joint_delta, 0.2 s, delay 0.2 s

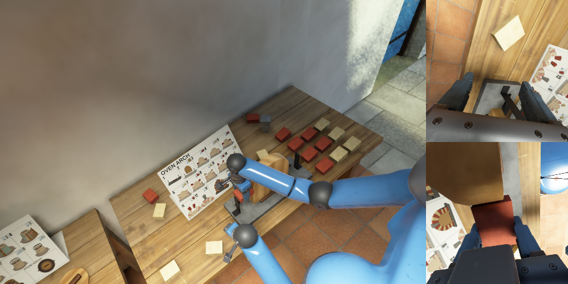R joints -30 43 63 0 -106 120, 591 76 175, 0 -1 -100, -100 0 0, 55. L joints 0 -6 126 0 -96 -80, 467 216 150, 42 0 -91, 89 17 42, 78. Torso joints 723. Base. Camera 84 378 1194, 61 -27 -74, -56 -81 -16

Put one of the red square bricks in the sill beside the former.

R500490435499575500487 B500500500
